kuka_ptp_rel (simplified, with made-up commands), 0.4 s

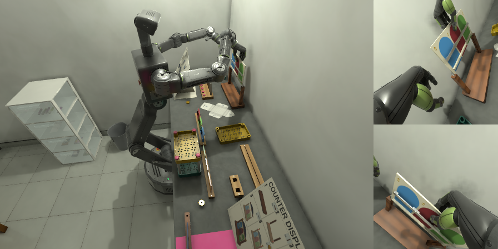R joints 86 5 -63 65 43 -90 54, 638 6 308, 3 2 -100, 100 -6 2, 0, tips 15 39 124, 21 54 125, 4 52 125, -12 49 121, -28 50 109. L joints 84 39 -74 50 117 -60 -53, 672 241 247, 16 -21 -96, -57 78 -26, 22, tips 15 -21 125, 15 -73 125, 6 -44 74, -10 -40 66, -21 -39 60. Torso joints 449. Base. Camera -91 -1082 925, 19 70 -69, 94 -34 -8

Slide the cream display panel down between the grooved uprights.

R: PTP_REL {A1 -0.93, A2 0.31, A3 -0.26, A4 0.59, A5 -0.50, A6 0.47, A7 0.37}
L: GRIP(22.1)
